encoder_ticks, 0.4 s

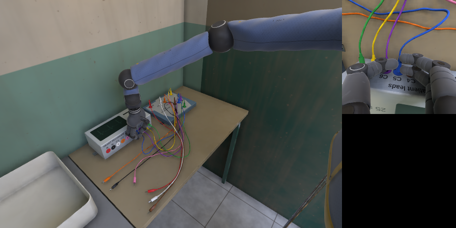R joints 79 12 -107 59 -70 -7 51, 930 -73 45, 8 -9 -99, 5 99 -9, 2, tips 0 -13 159, 15 10 160, -15 13 161. Torso joints 929. Base. Camera 309 452 778, 48 -64 -60, -81 -59 -2
2950,2185,835,2721,1256,1971,2630,2,0,-13,159,15,10,160,-15,13,161,929,0,0,2048

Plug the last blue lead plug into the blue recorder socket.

2949,2176,834,2694,1260,1978,2615,0,0,1,149,15,-1,153,-15,0,154,929,0,0,2048
